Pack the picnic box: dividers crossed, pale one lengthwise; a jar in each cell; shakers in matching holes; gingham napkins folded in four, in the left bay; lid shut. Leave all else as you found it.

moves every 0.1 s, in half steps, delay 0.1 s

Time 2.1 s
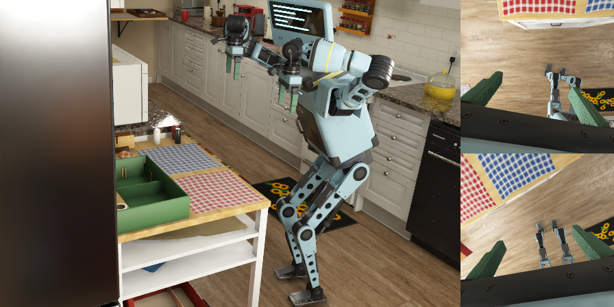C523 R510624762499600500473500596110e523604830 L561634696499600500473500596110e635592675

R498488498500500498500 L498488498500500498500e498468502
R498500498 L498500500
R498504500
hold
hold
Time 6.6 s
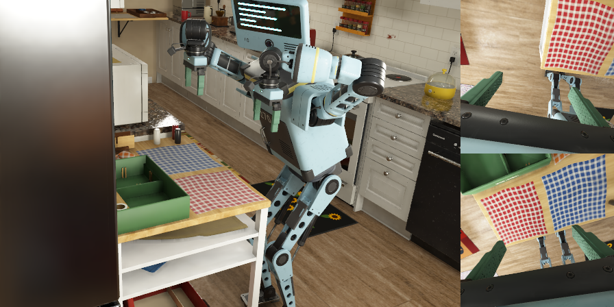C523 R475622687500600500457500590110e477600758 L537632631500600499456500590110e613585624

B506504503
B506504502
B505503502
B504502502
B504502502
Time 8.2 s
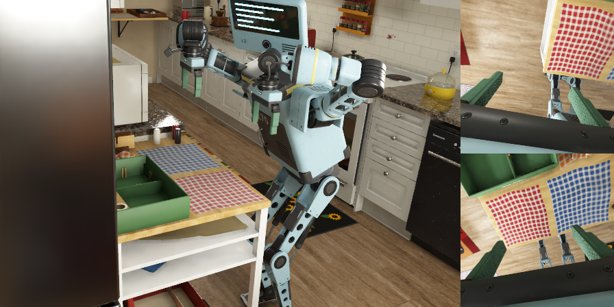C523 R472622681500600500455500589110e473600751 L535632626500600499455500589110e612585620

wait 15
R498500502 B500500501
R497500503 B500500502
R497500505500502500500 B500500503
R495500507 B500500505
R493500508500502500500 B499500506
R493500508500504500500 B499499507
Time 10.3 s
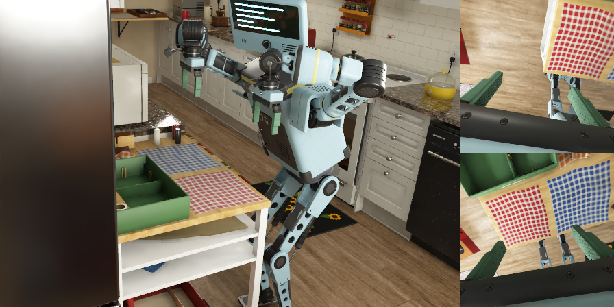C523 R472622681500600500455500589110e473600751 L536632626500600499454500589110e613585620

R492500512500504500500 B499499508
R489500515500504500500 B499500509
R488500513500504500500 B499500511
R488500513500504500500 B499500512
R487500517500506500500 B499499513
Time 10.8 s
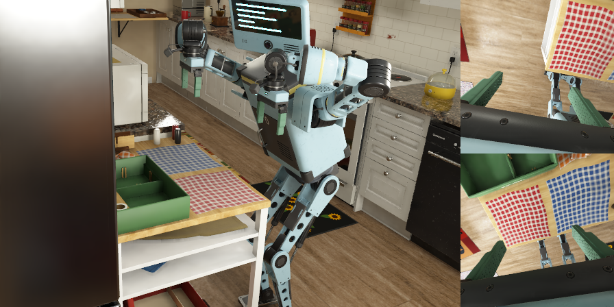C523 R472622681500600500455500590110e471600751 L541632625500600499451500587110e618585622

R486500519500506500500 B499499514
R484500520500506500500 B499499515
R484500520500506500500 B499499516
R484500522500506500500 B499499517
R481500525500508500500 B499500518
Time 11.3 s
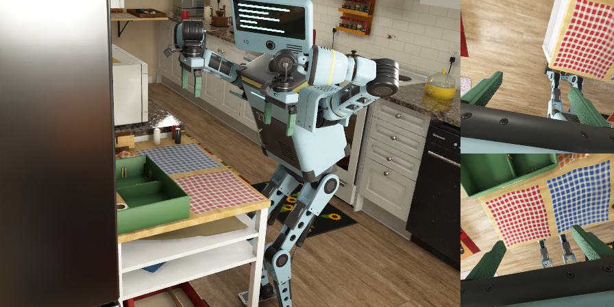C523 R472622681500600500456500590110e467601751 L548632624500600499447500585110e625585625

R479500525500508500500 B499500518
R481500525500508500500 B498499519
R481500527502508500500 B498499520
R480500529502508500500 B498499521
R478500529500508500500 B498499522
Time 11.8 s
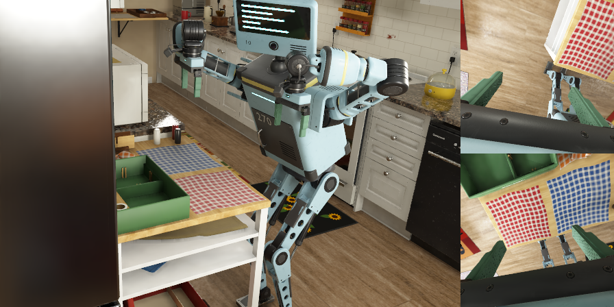C523 R472622681500600500456500590110e463602750 L557632623500600499441500580110e634585630

R478500529500510500500 B498499522
R478500529500510500500 B499499523
R478500529500510500500e483500532 B499499523
R476500530500510500500e483496534 B498499524
R474498532500510500500e483496534 B498499524
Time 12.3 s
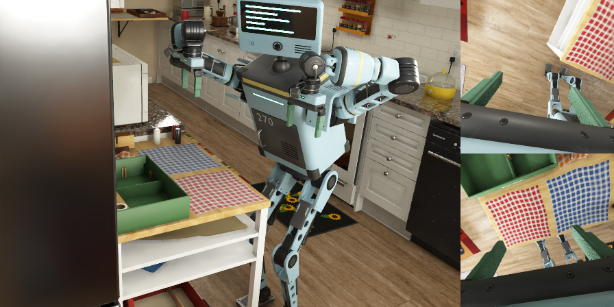C523 R472623681500600500456500590110e458602749 L568632623500600499434500575110e644585636

R477498534500508500500e483500532 B498499524
R476500532500508500500e483502532 B498499524
R474500530500510500500e483502532 B498499525
R474500532500510500500e483498534 B498499525
R477500534500510500500 B498499525
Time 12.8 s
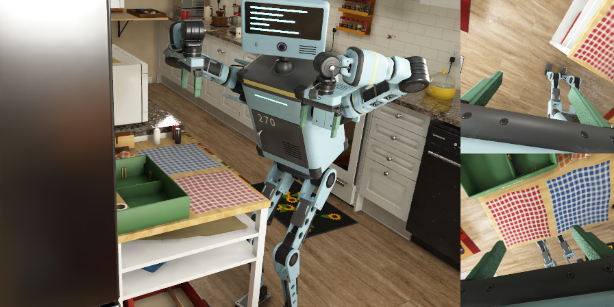C523 R472622681500600500456500590110e453602748 L580632624500600499427500568110e655586644

R477500534502510500500 B498499524
R476500532502510500500 B498499524
R476500530500510500500e485498536 B498499524
R476500532500510500500e486494538 B498499524
R476500532500510500500 B498499524
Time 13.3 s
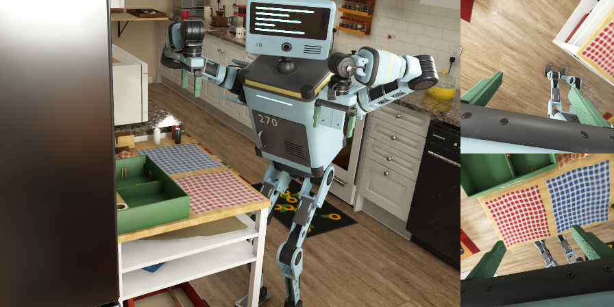C523 R472622682500600500456500590110e449603747 L593632626500600500421500561110e665586653

R476498532500510500500 B498499524
R476500530500510500500 B498499523
R477500527500508500500e487500534 B499499523
R477500527500508500500e487498536 B499499522
R479500527500508500500e488500529 B498499521
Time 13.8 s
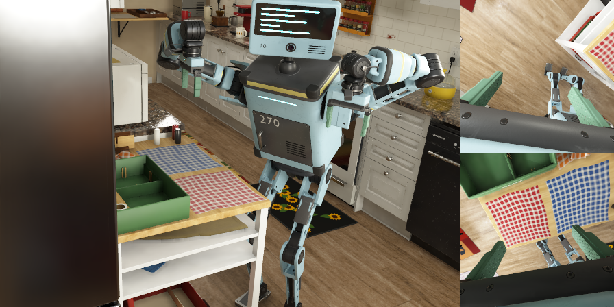C523 R472622682500600500456500590110e446603745 L604632629500600499416500554110e673586663

R480500529500508500500e488500529 B498499520
R482500529500508500500e488502529 B498499520
R481500525500508500500e490500529 B499499519
R480500523502508500500e491498526 B499499519
R482500522502508500500e491500524 B499499518
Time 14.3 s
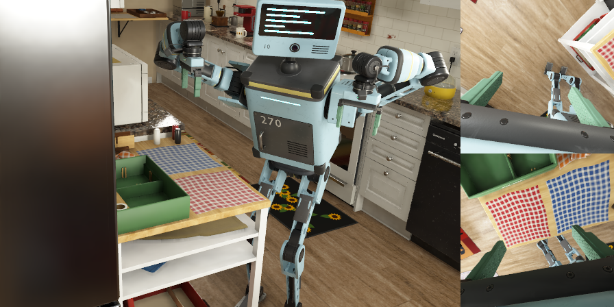C523 R472622682500600499456500590110e443603744 L614632633500600499412500547110e680586672

R484500522500506500500e491500524 B498499516
R484500520500506500500e491500524 B498500515
R486500519500506500500e493500522 B499500515
R487500517500506500500e492502520 B499499514
R487500513500504500500e494502518 B499499512
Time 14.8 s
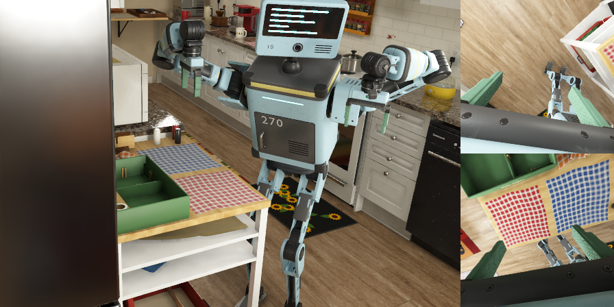C523 R472622682500600500456500590110e441603743 L621632636500600499409500542110e685585679

R487500515500504500500e495500515 B499500511
R491500514500504500500e495500515 B499500510
R494498511500504500500e497498513 B500499509
R492500510e496500511 B500499508
R490502508500502500500e496500511 B499500507
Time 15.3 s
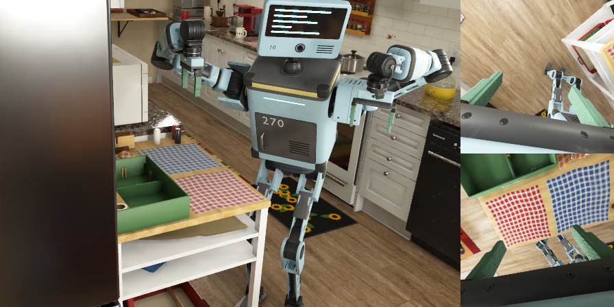C523 R472622682500600500456500590110e440603743 L626632638500600499407500538110e688585684

R493500506500502500500 B499500505
R499498506500502500500 B500500504
hold
R498502500 B500500501
hold
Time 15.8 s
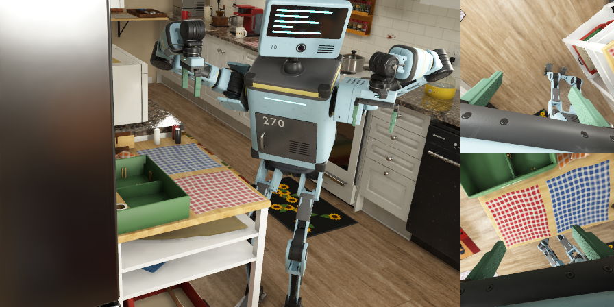C523 R472622682500600500456500590110e440603742 L628632639500600499407500536110e689585686

hold
hold
hold
hold
B502502500
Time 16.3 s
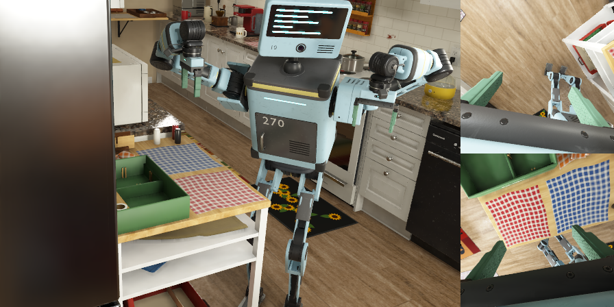C523 R472622682500600500456500590110e440603742 L628632639500600500407500536110e689585686

B507508500
B514516500
B519521500
B518520500
B513514500
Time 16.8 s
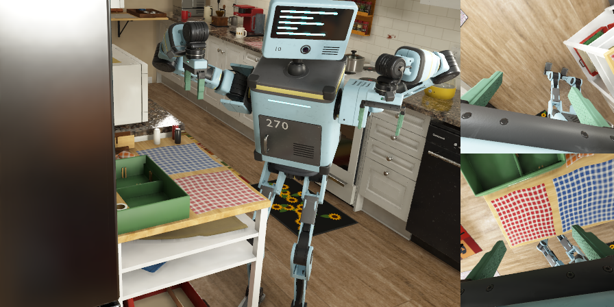C523 R476622673500600500456500590110e443603735 L632632631500600499407500536110e693585679

hold
hold
hold
hold
hold
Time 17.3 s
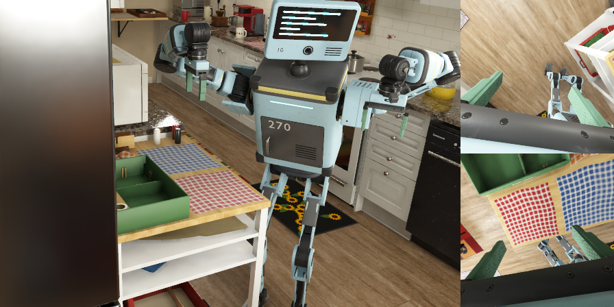C523 R477622671500600500456500590110e445603731 L633632629500600499407501536110e695585675

hold
hold
hold
hold
hold
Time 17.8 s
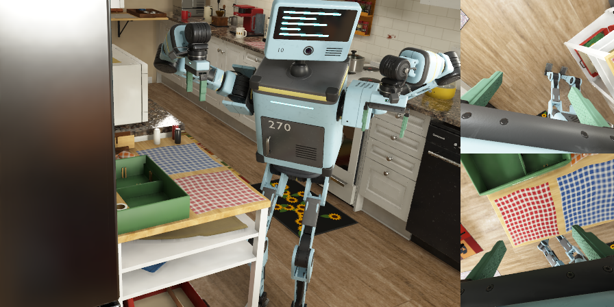C523 R477622671500600500456500590110e445603731 L633632628500600499407501536110e695585675

R495504503
R488510509500500500496
R477520517
R467530526500500500494
R454540535
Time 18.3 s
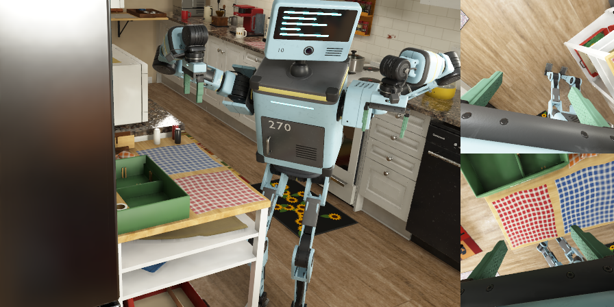C523 R474626673500600500456500590100e444605734 L634632628500600500407500536110e695585675

R443548541500498500495
R440552544
R440550546500500500495
R440552546
R440552546500498500494
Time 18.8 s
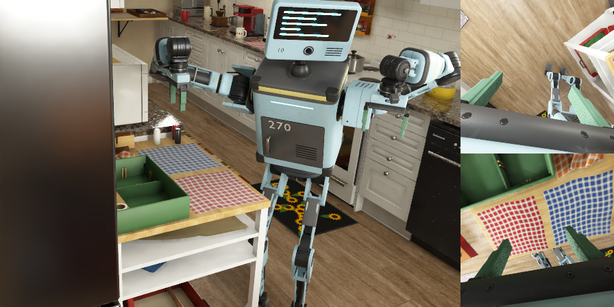C523 R459639685500600499455500589090e438617749 L633632628500600500407500536110e695585675

R440552544
R438552544500500500495
R438552544
R440550546502498502494
R440550546
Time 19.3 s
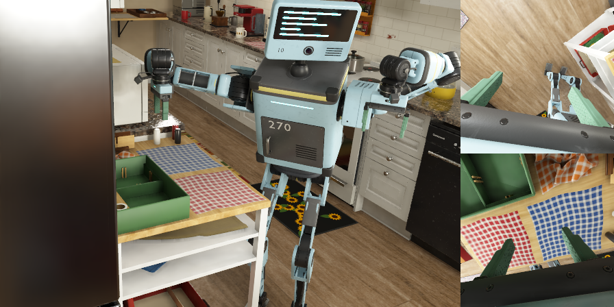C523 R442653698500600500454500589073e437628767 L634632628500600500407500536110e695585675

R440550546500500500493
R441548550
R442544554500498500494
R443540558e517522551
R441536560500500502492e519526547 Le502504500
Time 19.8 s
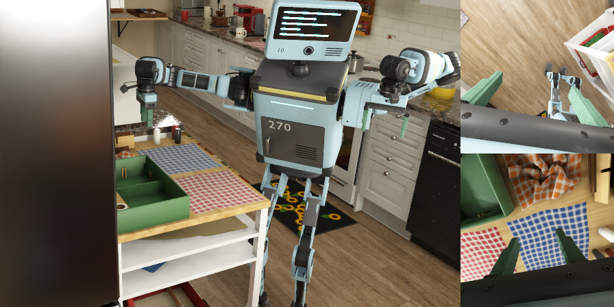C523 R426666711501600500453500588060e441635782 L634632628500600499407500536110e695585675

R444534563
R444530563500500500493
R445534565500498500500
R444532563500498500493
R444532563e518514525
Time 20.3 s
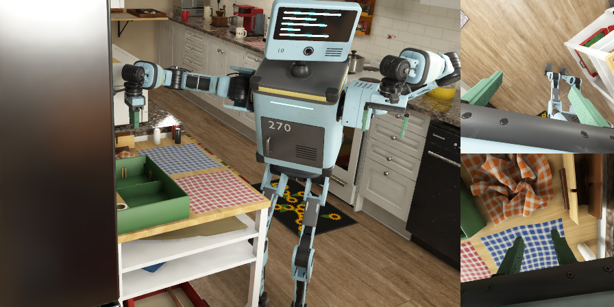C523 R411676729501600500452500588039e446640794 L633632628500600500407500536110e695586675

R446530563500500502496e515518521
R454526553
R464522541
R475514528
R485508518
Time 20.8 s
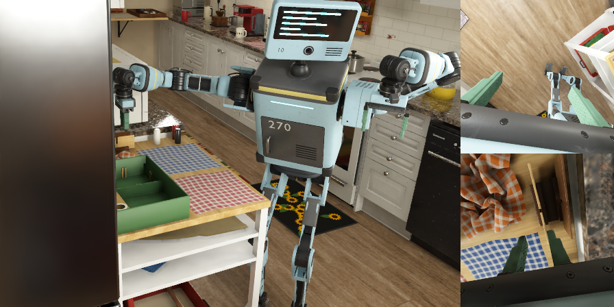C523 R399682743500600500452500588034e450643799 L633632628500600500407500536110e695585675

hold
R498500500500500500497
R500500500500500500497
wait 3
R500502498
R498508498
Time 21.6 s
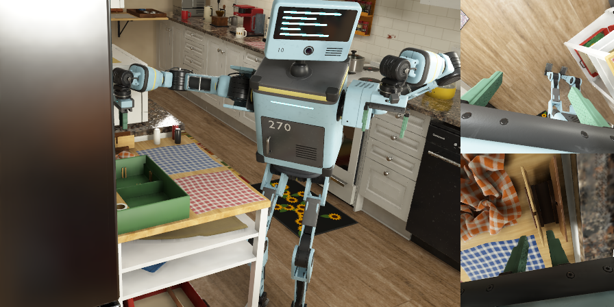C523 R397684745500600500452500588031e450643800 L634632628500600500407500536110e695586675

R493514497500498500500
R491522496500496500500
R491530496
R491536496500498500496
R493542497
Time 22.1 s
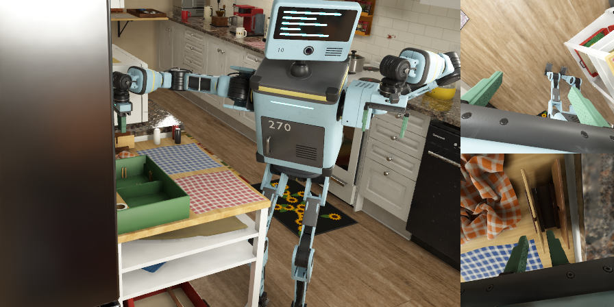C523 R395688744500600500450500587031e449642799 L634632628500600499407500536110e695585675

R496542501
R498534502e502508502
R500526500500500500497
R500518500
R500510500
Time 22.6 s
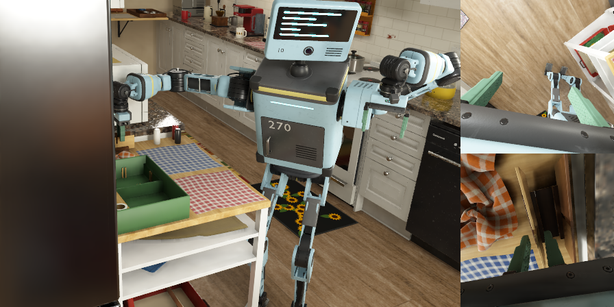C523 R394698744500600500450500587024e449643799 L634632628500600500407500536110e695586675

R500504500
hold
hold
R500500500500500500476
hold
hold
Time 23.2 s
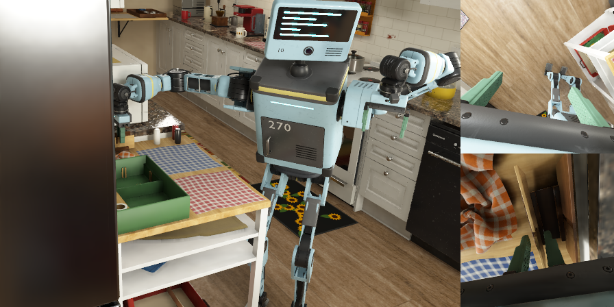C523 R394700744500600500450500587024e449643799 L634632628500600499407500536110e695586675

hold
hold
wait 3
R500492500
R500482500
R500466500
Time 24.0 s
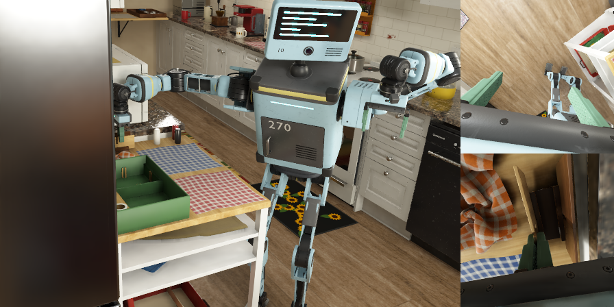C523 R394700744500600500450500587003e449643799 L634632628500600500407500536110e695586675

R502448500
R503428495500498502500
R504418491500500502500e493500487
R507428478500506500500
R512446463500514500500
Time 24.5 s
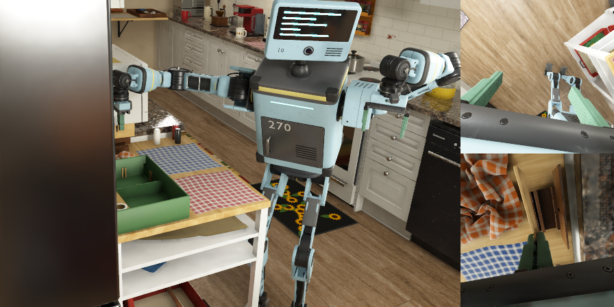C523 R395683743499600500450500586003e449642798 L634632628500600499407500536110e695586675

R516468460502522500500
R516482462500528498500
R517490455500532498500
R519492447500534500500
R522494442500534500500
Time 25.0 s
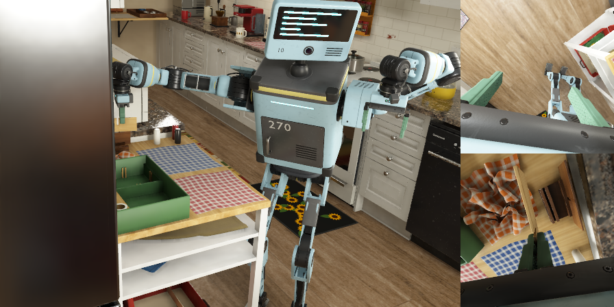C523 R399674732500600500470500595003e445639791 L634632628500600500407501536110e695586675

R522494442500532500500
R522492442500532500500
R522492442498534500500
R524492440498534500500
R523494438500532500500
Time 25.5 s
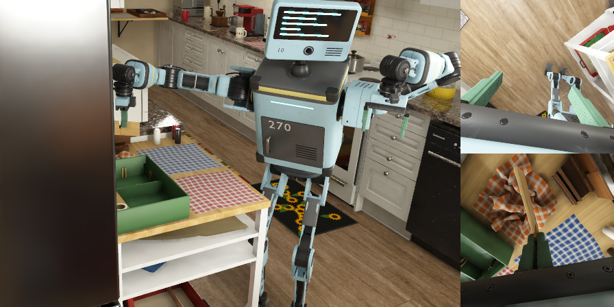C523 R404673718500600501498499600003e441636782 L634632628500600499407501536110e695586675

R523496436500532500500
R523500436500534500500
R523502436500534500500
R523504436500532500500
R524506431498532500500
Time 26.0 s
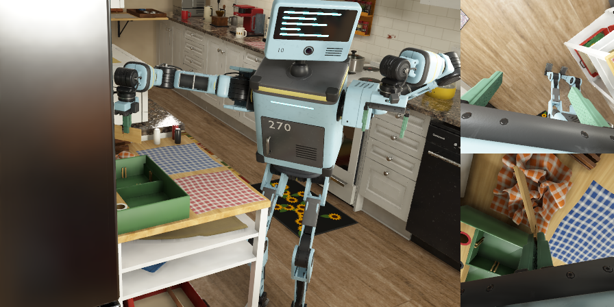C523 R411672699500600501533499594003e437632770 L634632628500600499407501536110e695586675

R525506429498534500500e494482444
R525508429500534500500e495482442
R523508429500532500500e499484439
R523508429500532500500
R525504427498534500500
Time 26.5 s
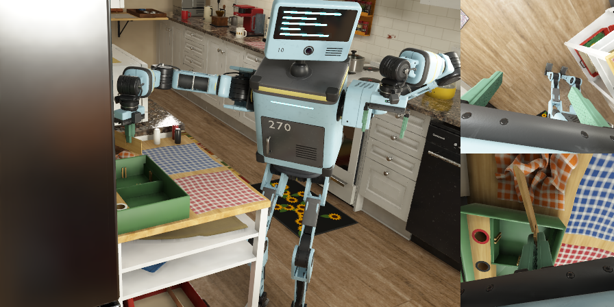C523 R417674681500600501558499581003e436628754 L634632628500600500407501536110e695586675

R525508429498534500500
R524508431498532500500
R520506442500526500500
R517506455500520500500
R510502469500514500500
